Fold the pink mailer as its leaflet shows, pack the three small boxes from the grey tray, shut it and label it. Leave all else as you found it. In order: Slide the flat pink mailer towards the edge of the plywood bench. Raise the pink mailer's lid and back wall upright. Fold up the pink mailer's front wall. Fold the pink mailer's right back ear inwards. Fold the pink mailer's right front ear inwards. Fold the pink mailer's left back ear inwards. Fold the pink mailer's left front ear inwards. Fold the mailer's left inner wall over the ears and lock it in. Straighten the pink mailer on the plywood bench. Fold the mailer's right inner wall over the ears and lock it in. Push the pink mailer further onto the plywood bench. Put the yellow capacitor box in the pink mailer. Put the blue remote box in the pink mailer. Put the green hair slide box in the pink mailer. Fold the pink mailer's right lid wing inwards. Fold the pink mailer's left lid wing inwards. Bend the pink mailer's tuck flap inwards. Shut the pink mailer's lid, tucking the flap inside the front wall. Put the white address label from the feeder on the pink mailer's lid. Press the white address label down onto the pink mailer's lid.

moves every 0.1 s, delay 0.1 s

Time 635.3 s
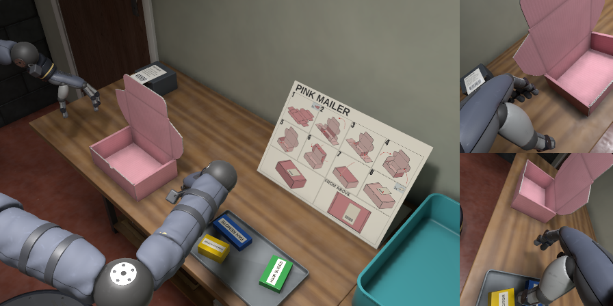C542 R477715434500600500449500586086t515496624i524598626m506597625r490540566l479539560e454660347 L381707529510597476408500460077t515500625i521408626m504406625r488406621l472405607e273655538

R516511481500475500500 Lt500492501i500503500m500503500
R516512481499475500500 Lt500498500i500501500
R517512480499475500500 Lt500491500i500503500m500502500
R516510482500477499500 Lt501483499i499508500m500505499
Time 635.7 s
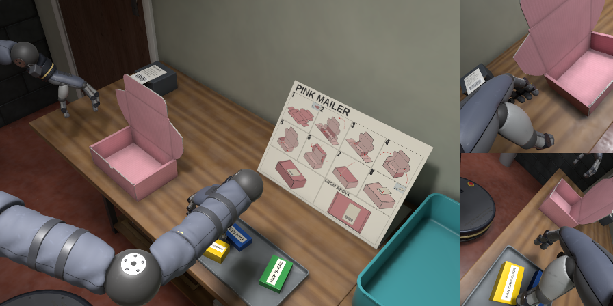C542 R484720426499600500421499561088t515495624i524598626m506598625r490540566l479539560e456663353 L381707529510597476408500460072t515496625i521409626m504409625r488408621l472407608e273655538

R509506489500486499500 Lt500502500i500500499m500500499
Lm500499500
Li500495500
Li500498500
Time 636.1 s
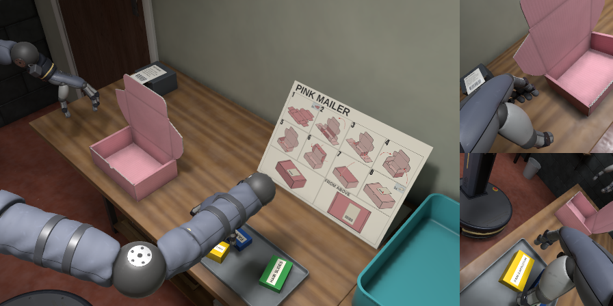C542 R487722422500600500411500546088t515495624i524598626m506598625r490540566l479539560e457665358 L381707529510597476408500460070t515495625i521410625m504409625r488408621l472407608e273655538

hold
hold
R501500500
R501501500
hold
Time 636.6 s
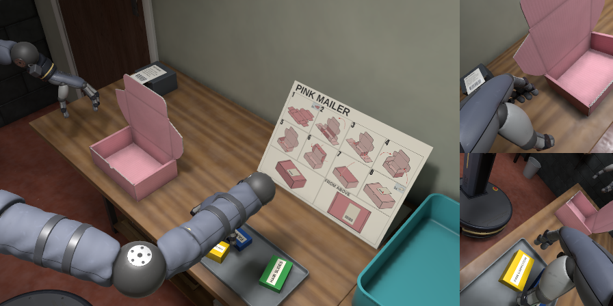C542 R487722422500600500411500546088t515495624i524598626m506598625r490540566l479539560e457665358 L381707529510597476408500460073t515497625i521409625m504409625r488408621l472407608e273655538

hold
hold
R498510500500501500500t500504501m500499500e500499499
R496520501500503500500t500510501i500497500m500496500r500500499l500500499
R497521501500503500500t500504501i499500500m500499500r499500500
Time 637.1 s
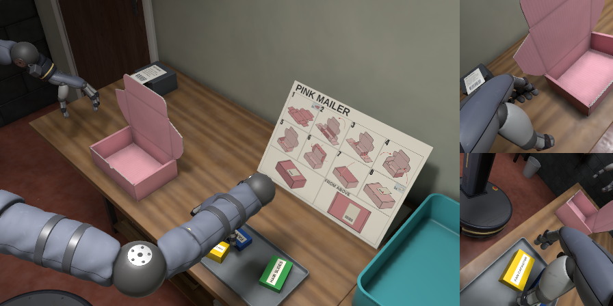C542 R487724422500600500412500547088t515496624i524598626m506598625r490540566l479539560e457665359 L381707529510597476408500460073t515497625i521409625m504409625r488408621l472407608e273655538

R498518500t500508500i500497500m500496500r500500498l500500499
R499515500t500496499i500500499m500501500r500500501l500500501
R499514500i500499500l500500501
R500514500r500500501
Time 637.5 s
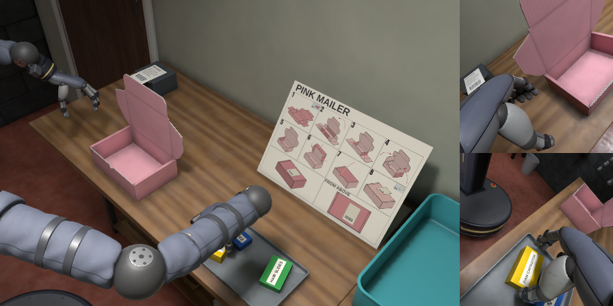C542 R486731422500600500413500549077t515503625i524596626m506595625r490540565l479539559e457667359 L381707529510597476408500460073t515497625i521409625m504409625r488408621l472407608e273655538

R500513499
R500507500
R500502500
hold
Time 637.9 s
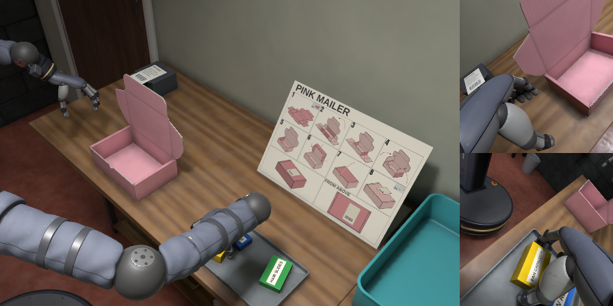C542 R486737422500600500413500549083t515498624i524596626m506596625r490540566l479539560e457669360 L381707529510597476408500460073t515497625i521409625m504409625r488408621l472407608e273655538

hold
Rt500506500i500496500m500495500
hold
Rt500506500m500495500
Rt500506500i500497500m500495500
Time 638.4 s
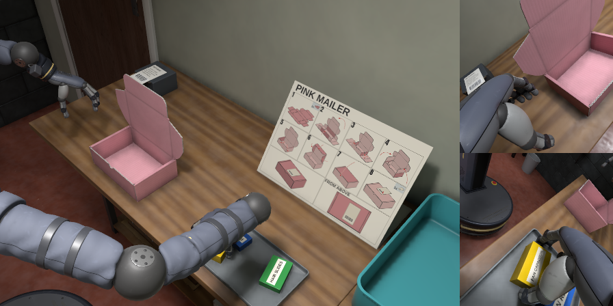C542 R486737422500600500413500549075t515503624i523593626m506592625r490540566l479539560e457669360 L381707529510597476408500460073t515497625i521409625m504409625r488408621l472407608e273655538

Rt500506500i500496500m500495500
Rt500506500m500495500
Rt499500500i500496500m500499500
Ri500496500m500501500
